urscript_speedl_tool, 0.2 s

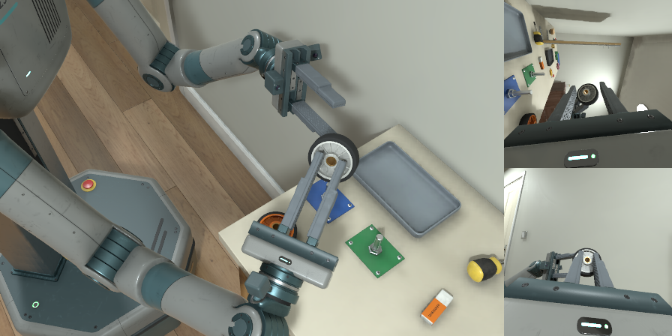R 104 608 449, 41 -41 81, 89 2 -45, 23. L 123 633 562, 44 -20 -88, 5 -97 25, 58. Camera 1619, -1 81 59, 100 1 0

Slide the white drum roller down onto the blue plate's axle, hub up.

speedl(in_tool([0.028, 0.006, -0.016, 0.08, 0.13, -0.03]), a=5) # right
rq_move(255) # right
speedl(in_tool([-0.022, -0.029, 0.084, -0.10, 0.01, -0.35]), a=5) # left
rq_move(139) # left
